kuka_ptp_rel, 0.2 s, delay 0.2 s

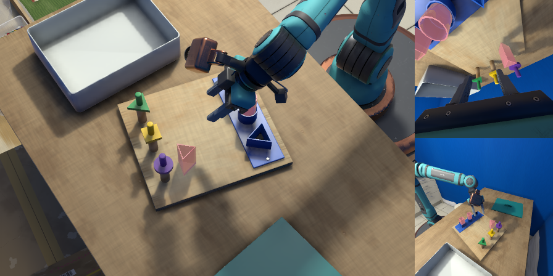R joints 6 -6 104 -30 62 60, 661 -167 162, 31 -48 -82, 84 54 0, 56. Camera 1313 233 1373, -41 -26 -87, -54 84 0

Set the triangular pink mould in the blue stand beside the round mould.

PTP_REL {A1 -0.98, A2 2.99, A3 -2.33, A4 -1.23, A5 1.47, A6 4.04}
